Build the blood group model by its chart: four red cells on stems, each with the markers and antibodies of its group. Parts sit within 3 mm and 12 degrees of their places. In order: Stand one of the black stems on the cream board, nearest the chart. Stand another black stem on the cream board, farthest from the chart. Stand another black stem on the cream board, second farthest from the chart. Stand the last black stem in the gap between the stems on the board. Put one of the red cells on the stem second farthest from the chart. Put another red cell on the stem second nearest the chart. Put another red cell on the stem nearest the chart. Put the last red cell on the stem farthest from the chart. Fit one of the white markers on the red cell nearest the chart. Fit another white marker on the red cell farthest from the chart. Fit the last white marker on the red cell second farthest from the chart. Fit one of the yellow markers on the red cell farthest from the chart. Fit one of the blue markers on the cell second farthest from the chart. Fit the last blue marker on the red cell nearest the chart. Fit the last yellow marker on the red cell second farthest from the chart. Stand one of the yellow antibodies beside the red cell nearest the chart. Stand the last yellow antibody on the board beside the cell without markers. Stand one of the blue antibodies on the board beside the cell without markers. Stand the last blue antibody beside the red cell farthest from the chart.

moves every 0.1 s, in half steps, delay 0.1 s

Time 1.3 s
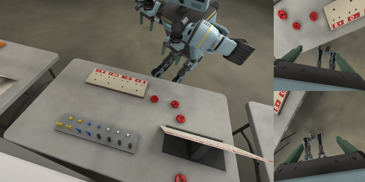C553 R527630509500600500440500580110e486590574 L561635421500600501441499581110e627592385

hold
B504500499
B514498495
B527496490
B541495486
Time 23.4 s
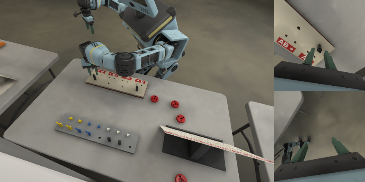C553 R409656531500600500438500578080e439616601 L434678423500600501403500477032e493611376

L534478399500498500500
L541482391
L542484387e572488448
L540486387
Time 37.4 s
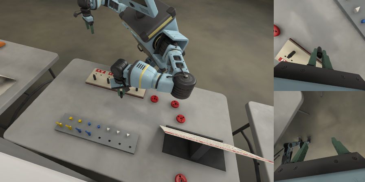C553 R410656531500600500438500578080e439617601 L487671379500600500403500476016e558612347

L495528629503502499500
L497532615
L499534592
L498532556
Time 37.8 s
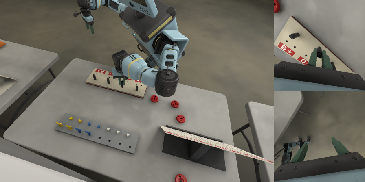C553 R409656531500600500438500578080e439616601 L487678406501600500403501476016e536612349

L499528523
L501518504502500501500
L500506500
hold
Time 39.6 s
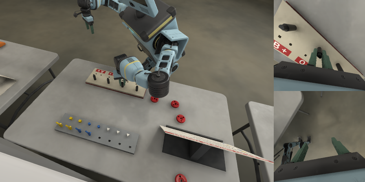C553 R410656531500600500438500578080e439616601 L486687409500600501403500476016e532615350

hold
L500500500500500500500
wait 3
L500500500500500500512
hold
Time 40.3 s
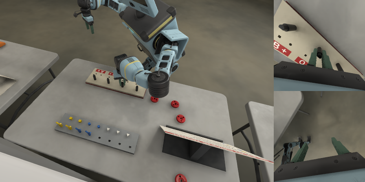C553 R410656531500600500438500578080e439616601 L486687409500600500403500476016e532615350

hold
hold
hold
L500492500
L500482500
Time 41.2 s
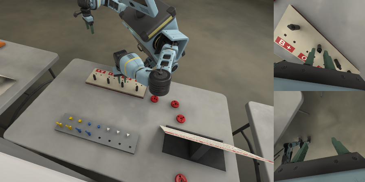C553 R409656531500600500438500578080e439616601 L486678410500600501403501476028e533612350

L500416500e511450506
L500442500e504472506
L500472500
L500492500500500500500
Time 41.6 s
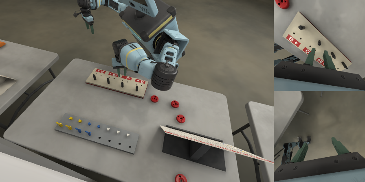C553 R410656531500600500438500578080e439616601 L486662409500600500403500476028e535603351

L500500500
hold
hold
B499498508
B498495523
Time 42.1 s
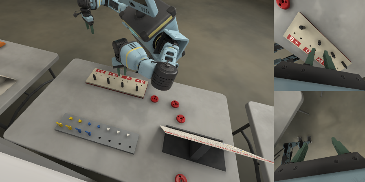C553 R409656531500600500438500578080e439616601 L486662409500600500403500476028e535603351

B498491540
B497488553
B496485563
B496484567
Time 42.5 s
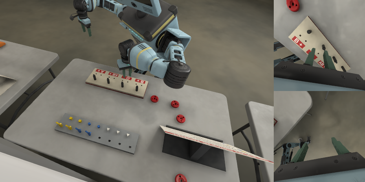C553 R405656517500600500428500569080e428616593 L497662407500600500407500464028e550603354

B496485566
B496487559
B497489548
B498492534
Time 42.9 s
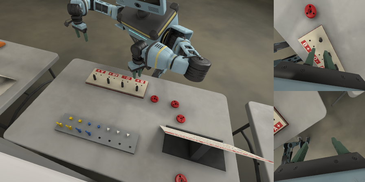C553 R401656497500600500416500554080e409616575 L513662406500600500415500447028e575603365

B499496517
hold
hold
hold
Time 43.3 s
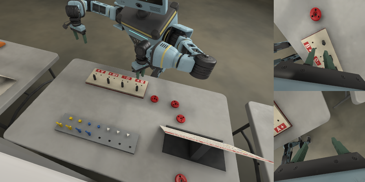C553 R401656492500600500414500551080e403616568 L516662406500600500418500443028e583603369

hold
L509502492500500500540
L523506480500498500540
L546512463500492500540
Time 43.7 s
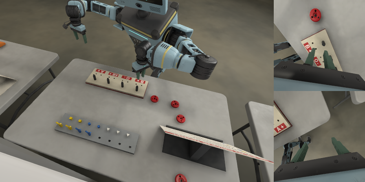C553 R401656492500600500414500551080e404616568 L517662405500600500418500443035e584603369

L566518446500488500537
L581526434500484500500
L589532429500480500500
L592534426500478500500
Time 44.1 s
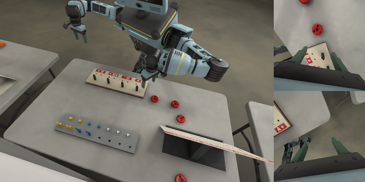C553 R401656492500600500414500551080e403616568 L532667393499600500424500435080e603610373

L592532426500478500500
L593534424499478497500
L591536425499478497500
L591536425500480500500
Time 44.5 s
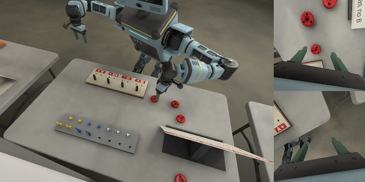C553 R401656492500600500414500551080e403616568 L552674377500600500436500423080e626618385

L592536426500480500500
L592536426499478497500
Re498500499 L589538429499478497500e530516535
L579538434498482499500
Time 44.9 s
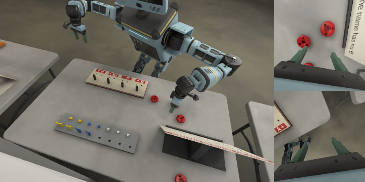C553 R401656492500600500414500551080e403616568 L572682360500600501449501414080e638621396

L567536444498488499500
L544532464498494499500
L520526484
L506514494
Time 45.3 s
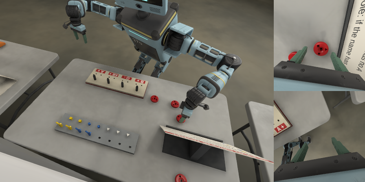C553 R401656492500600500414500551080e403616568 L585690350500600500456500410080e641623400

hold
hold
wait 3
L498500499
hold
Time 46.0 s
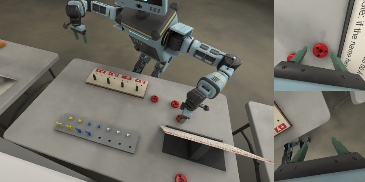C553 R401656492500600500414500551080e403616568 L585691350500600500456500410080e641623400

hold
hold
L496508499501502498500
L493518496503504499500
L495526496503504499500
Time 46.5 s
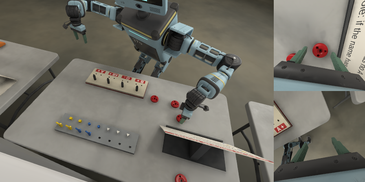C553 R401656492500600500414500551080e403616568 L585691350501600500456500410080e641623399

L498528499
L500520500
L500508500500500500460
L500502500500500500460
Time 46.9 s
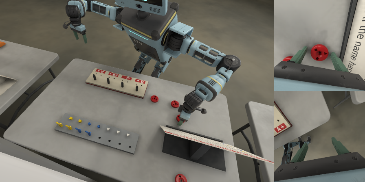C553 R401656492500600500414500551080e403616568 L584697349501600501454502411080e639623397

L500500500500500500460
L500500500500500500460
L500500500500500500490
L500500500500500500490
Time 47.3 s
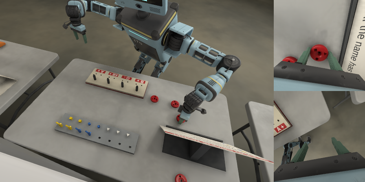C553 R401656492500600500414500551080e403616568 L584697349501600501454502411056e639623397

L500498500500500500490
L500492500
L495484503
L475476513
L451468526500502500500
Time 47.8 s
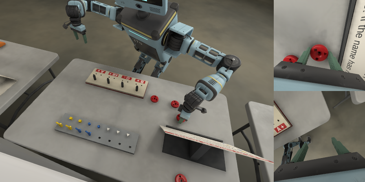C553 R401656492500600500414500551080e403616568 L583695350501600501454502411056e639623397

L423466542
L404466554500504500500
L396468558e455486453
L392470559499504502500
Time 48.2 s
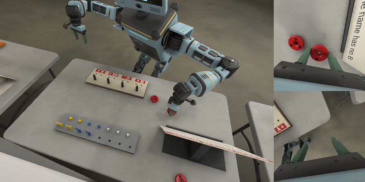C553 R401656492500600500414500551080e403616568 L565687359502600501452502412056e634622392

L391474561499504502500
L393476561500504500500
L391472561499504502500e406464441
L391474561499504502500e396454446
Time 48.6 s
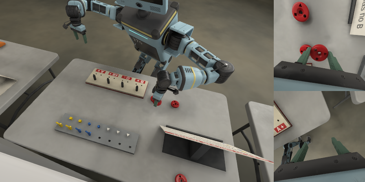C553 R401656492500600500414500551080e404615568 L542682373501600500450501414056e619620380

L392474559499504502500e388464456
L391480561502504501500e382476462
L390482558e374476473
L389486560499504502500e373482483
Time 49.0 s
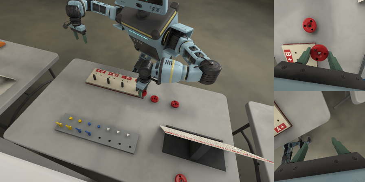C553 R401656492500600500414500551080e404615568 L518677386501600501447501415056e595612370

L387486559e371480495
L389488560499504502500
L388486557499504502500
L390490558499504502500
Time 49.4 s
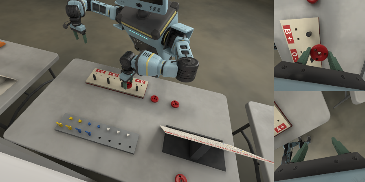C553 R401656492500600500414500551080e404615568 L494674399501600500445500417056e566608368

L387490559499504502500e380494536
L390492558499504502500e389494543
L403498552499504502500e405500544
L420504543e423506542
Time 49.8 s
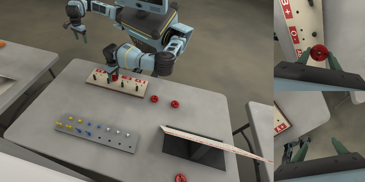C553 R401656492500600500414500551080e404615568 L470672411501600500443500418056e540607376

L452514524e453512526
L478520508e482510511
Re497502501 L494514500
hold
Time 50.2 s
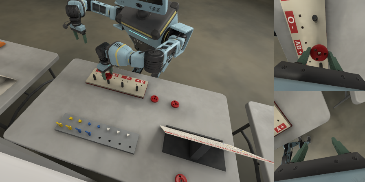C553 R401656492500600500414500551080e404615568 L461675416500600500442500418056e528609382

hold
hold
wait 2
L503502499
hold
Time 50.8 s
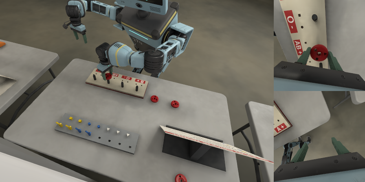C553 R401656492500600500414500551080e403616568 L461675416500600500442500418056e528609382

hold
hold
L499500502
L496502505502500501500
L494504506
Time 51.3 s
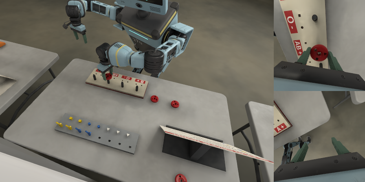C553 R401656492500600500414500551080e403616568 L461675416500600500442500418056e528609382

L496508505
L499510502
L500512500
L500512500
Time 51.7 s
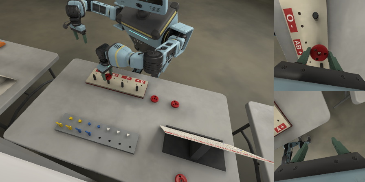C553 R401656492500600500414500551080e403616568 L460677417500600501442501419056e527610382

L500512500
L500510500
L500510500
L500512500
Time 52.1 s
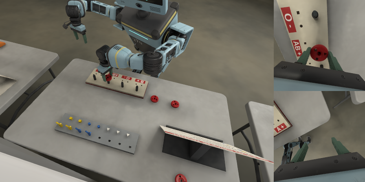C553 R401656492500600500414500551080e403616568 L460680417500600501442500418056e527612382

L500512500
L500508500
hold
hold
L500502500500500500514
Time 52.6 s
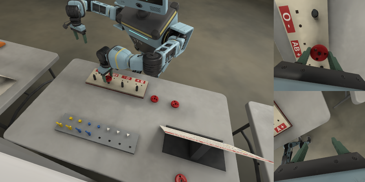C553 R401656492500600500414500551080e403616568 L460682417500600501442501418056e527613382

hold
hold
hold
L500496500
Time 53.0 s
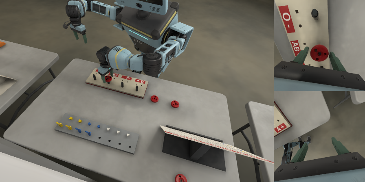C553 R401656492500600500414500551080e403616568 L460682417500600501442501418070e527613382

L500480500
L502464494500498500510
L513448475497490495500
L528440448494478487500
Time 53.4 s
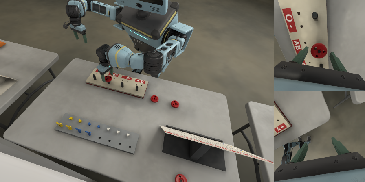C553 R401656492500600500414500551080e403616568 L461676416500600501443501418079e527611382

L544440420489466482500
L556450396489458477500e539462486
L563468386490454473500e537476485
L567482381491452472500e532490486
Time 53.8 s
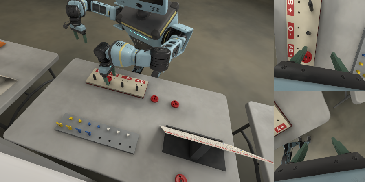C553 R401656492500600500414500551080e403616568 L473664394518598495472501404080e536602379

L567498381492454472500e523502487
L566508385497456472500e518510489
L560512396498460474500e506512494
L552512408499464477500e496508501
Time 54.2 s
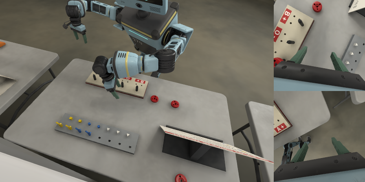C553 R401656492500600500414500551080e403616568 L485665372537593501501501400080e540602376

L535508434499478485500e494500504
L520506460500492494500e502504501
L508502484
L504502495
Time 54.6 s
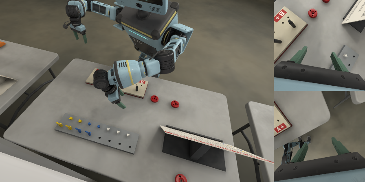C553 R401656492500600500414500551080e403616568 L492667360545589508515501401080e539604376

hold
hold
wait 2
L497500501
hold
